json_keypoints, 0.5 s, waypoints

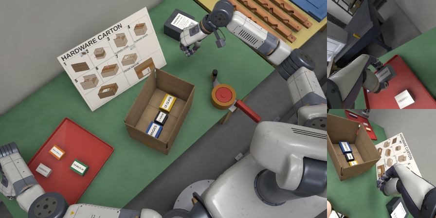R 606 -174 1038, -2 -3 -100, 42 91 -4, 0, tips 15 42 123, 22 51 126, 4 50 125, -13 51 122, -28 53 110. L 516 641 883, -6 -19 -98, 44 -89 14, 35, tips 15 -20 124, 24 -71 125, 6 -70 125, -9 -40 61, -20 -39 55. Base. Camera 103 247 2030, 33 -19 -93, -52 -86 0
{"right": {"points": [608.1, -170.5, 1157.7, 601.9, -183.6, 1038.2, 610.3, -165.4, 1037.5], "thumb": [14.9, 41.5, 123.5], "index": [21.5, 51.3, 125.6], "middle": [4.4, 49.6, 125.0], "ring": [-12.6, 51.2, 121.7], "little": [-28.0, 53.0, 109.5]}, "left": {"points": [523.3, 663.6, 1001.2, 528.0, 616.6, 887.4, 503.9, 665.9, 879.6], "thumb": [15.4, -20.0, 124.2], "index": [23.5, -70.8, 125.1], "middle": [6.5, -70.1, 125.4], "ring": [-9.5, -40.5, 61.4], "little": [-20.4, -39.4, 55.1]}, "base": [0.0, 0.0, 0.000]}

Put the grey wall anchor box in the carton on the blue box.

{"right": {"points": [607.8, -170.7, 1158.3, 601.7, -183.8, 1038.7, 610.1, -165.7, 1038.0], "thumb": [15.7, 44.4, 122.6], "index": [21.2, 48.3, 124.6], "middle": [4.5, 49.1, 124.8], "ring": [-12.6, 51.9, 121.7], "little": [-27.9, 53.3, 109.5]}, "left": {"points": [521.4, 546.7, 1084.6, 510.1, 507.4, 969.9, 504.3, 547.3, 964.1], "thumb": [16.1, -36.7, 120.5], "index": [22.5, -61.9, 123.2], "middle": [6.1, -60.2, 122.3], "ring": [-10.2, -40.9, 57.4], "little": [-20.4, -39.6, 52.7]}, "base": [0.0, -0.1, 0.000]}
